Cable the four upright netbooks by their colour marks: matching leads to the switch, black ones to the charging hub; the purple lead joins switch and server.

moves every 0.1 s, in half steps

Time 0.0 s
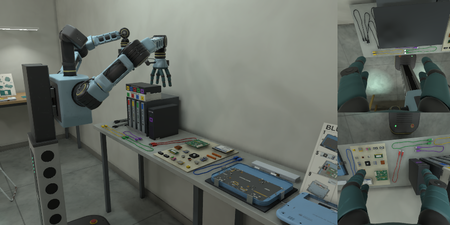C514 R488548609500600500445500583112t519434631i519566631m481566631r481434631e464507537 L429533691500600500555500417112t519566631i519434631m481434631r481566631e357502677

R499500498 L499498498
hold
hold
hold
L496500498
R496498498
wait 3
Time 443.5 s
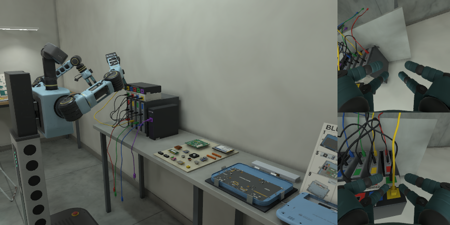C514 R419568691516593533437484576036t519474611i519526611m481519631r481482631e425545603 L366569727550585516469500595037t519527611i519474611m481481631r481518631e275564710

hold
hold
hold
hold
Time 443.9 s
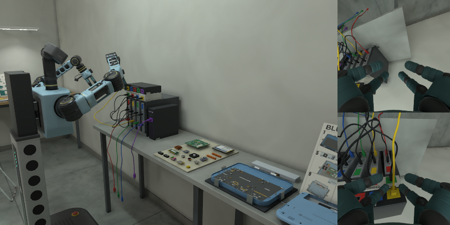C514 R419568691516593533437484576036t519474611i519526611m481519631r481482631e425545603 L366569727550585516469500595037t519527611i519474611m481481631r481518631e275564710

hold
hold
hold
hold
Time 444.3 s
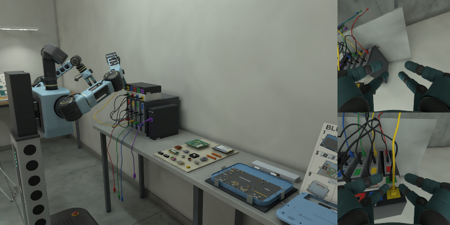C514 R419568691516593533437484576036t519474611i519526611m481519631r481482631e425545603 L366569727550585516469500595037t519527611i519474611m481481631r481518631e275564710

hold
hold
hold
hold
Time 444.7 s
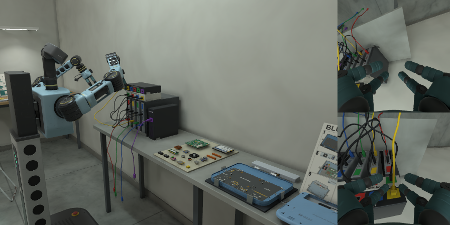C514 R419568691516593533437484576036t519474611i519526611m481519631r481482631e425545603 L366569727550585516469500595037t519527611i519474611m481481631r481518631e275564710

hold
hold
hold
hold
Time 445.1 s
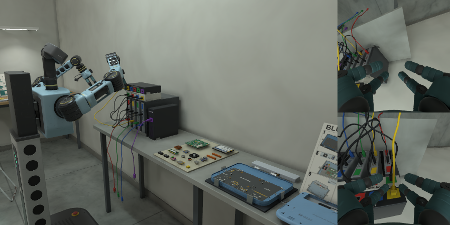C514 R419568691516593533437484576036t519474611i519526611m481519631r481482631e425545603 L366569727550585516469500595037t519527611i519474611m481481631r481518631e275564710

hold
hold
hold
hold
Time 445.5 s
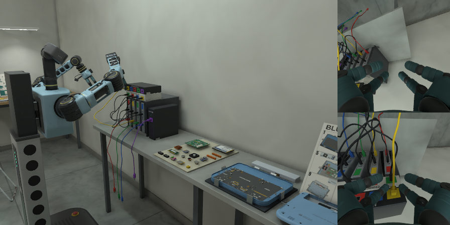C514 R419568691516593533437484576036t519474611i519526611m481519631r481482631e425545603 L366569727550585516469500595037t519527611i519474611m481481631r481518631e275564710

hold
hold
hold
hold
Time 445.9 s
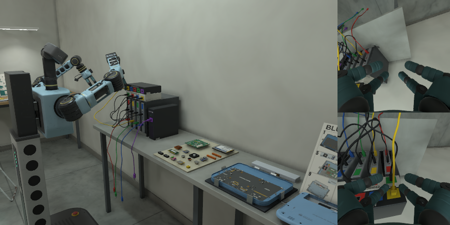C514 R419568691516593533437484576036t519474611i519526611m481519631r481482631e425545603 L366569727550585516469500595037t519527611i519474611m481481631r481518631e275564710

hold
hold
hold
hold
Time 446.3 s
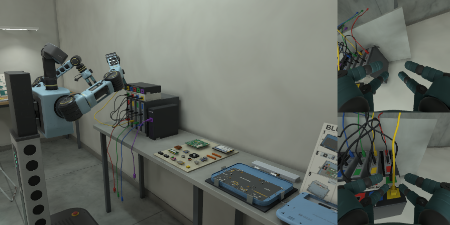C514 R419568691516593533437484576036t519474611i519526611m481519631r481482631e425545603 L366569727550585516469500595037t519527611i519474611m481481631r481518631e275564710

hold
hold
hold
hold
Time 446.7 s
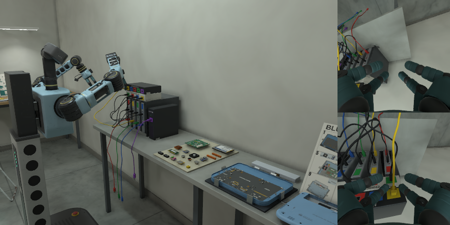C514 R419568691516593533437484576036t519474611i519526611m481519631r481482631e425545603 L366569727550585516469500595037t519527611i519474611m481481631r481518631e275564710

hold
hold
hold
hold
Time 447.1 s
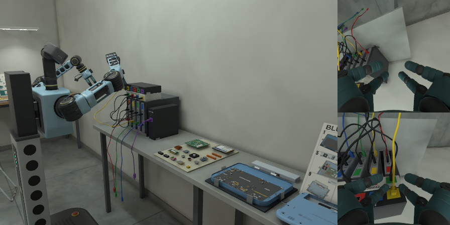C514 R419568691516593533437484576036t519474611i519526611m481519631r481482631e425545603 L366569727550585516469500595037t519527611i519474611m481481631r481518631e275564710

hold
hold
hold
hold
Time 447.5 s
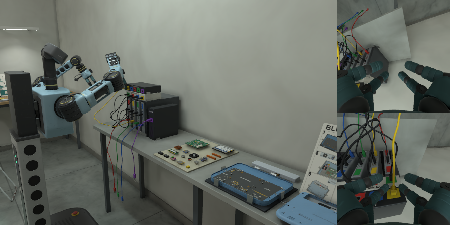C514 R419568691516593533437484576036t519474611i519526611m481519631r481482631e425545603 L366569727550585516469500595037t519527611i519474611m481481631r481518631e275564710

hold
hold
hold
hold
